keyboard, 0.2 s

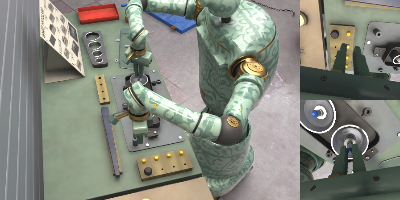R -47 975 1106, -1 100 0, -93 -1 36, 11. L -33 910 694, 0 100 0, -10 0 99, 15. Base. Camera 1083, 0 72 69, 100 0 0

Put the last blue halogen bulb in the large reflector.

R> f11 x11
